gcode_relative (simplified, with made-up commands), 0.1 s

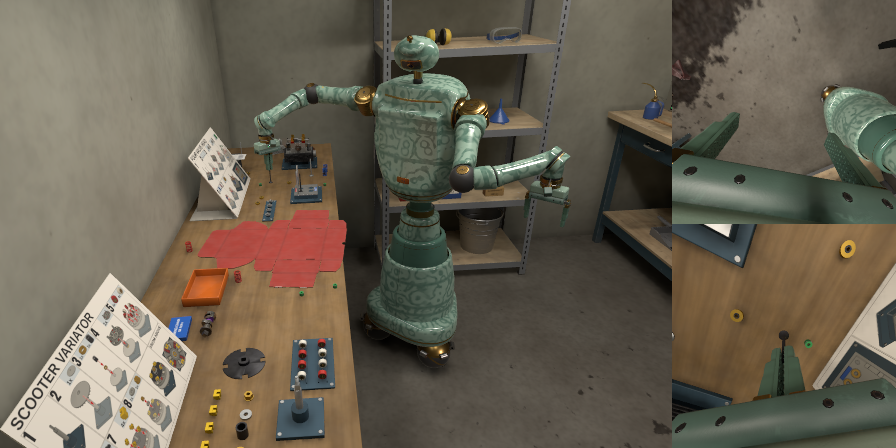R 358 -589 87, 2 0 -100, 99 -16 2, 4. L 154 573 83, 0 0 -100, 0 -100 0, 110. Base. Camera 1692 987 832, -67 -59 -46, -65 76 -4

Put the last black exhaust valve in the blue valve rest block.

T1 G91 G1 X0.0 Y-0.4 Z5.8 A0.0 B0.0 C0.0 S0.0
